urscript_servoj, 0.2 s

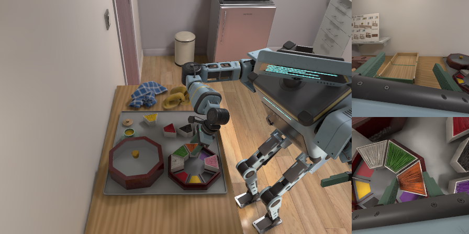R joints 123 25 -92 112 -114 98 111, 520 -97 62, 39 -19 -90, -43 -90 0, 56. L joints 35 63 57 130 -96 68 -7, 430 453 388, 97 -25 -7, -26 -92 -30, 110. Torso joints 324. Base. Camera 954 577 970, -34 -66 -67, -89 45 0
servoj([2.1489, 0.4286, -1.6048, 1.9490, -1.9912, 1.7108, 1.9450]) # right
rq_move(126) # right
servoj([0.6112, 1.0941, 0.9897, 2.2602, -1.6714, 1.1828, -0.1240]) # left
rq_move(0) # left
set_torso([0.324])
set_base([0.000, 0.000, 0.0000])

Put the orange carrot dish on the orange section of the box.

servoj([2.1414, 0.4291, -1.6105, 1.9493, -2.0013, 1.7057, 1.9467]) # right
rq_move(140) # right
